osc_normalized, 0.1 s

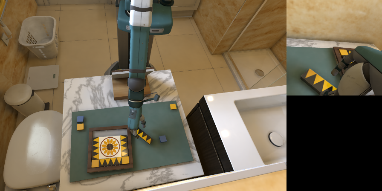R 689 44 55, 19 35 -92, 90 -45 1, 26, tips 15 19 124, 15 75 125, 6 44 75. Base. Camera 936 -12 822, -49 7 -87, -1 100 9

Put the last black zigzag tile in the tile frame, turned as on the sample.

[0.000, 0.000, 0.000, 0.000, 0.000, 0.000, 0.46, 0.000, 0.000, 0.000, 0.000, 0.000, 0.000, 0.000, 0.000, 0.000, 0.000, 0.000, 0.000]
